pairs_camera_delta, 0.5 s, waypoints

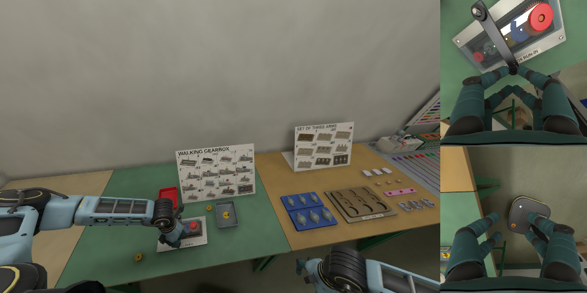R 291 446 480, 0 76 65, 13 65 -75, 41, tips 19 -29 131, 19 28 131, -19 28 131, -19 -29 131. L -187 384 604, -2 79 62, 93 24 -28, 11, tips 19 13 130, 19 -15 130, -19 -8 129, -19 4 130. Base. Camera 779, 0 -76 -66

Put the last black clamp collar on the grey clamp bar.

R: position x=+0 y=+0 z=+0 grip=+1 index index_x=+0 index_y=+0 index_z=+0 middle middle_x=+0 middle_y=+0 middle_z=+0 ring ring_x=+0 ring_y=+0 ring_z=+0 | L: position x=+0 y=+9 z=+7 grip=-11 thumb thumb_x=+0 thumb_y=-5 thumb_z=-2 index index_x=+0 index_y=+8 index_z=-3 middle middle_x=+0 middle_y=+6 middle_z=-2 ring ring_x=+0 ring_y=-6 ring_z=-3 | base forward=+0 left=+0 turn_left=+0.0
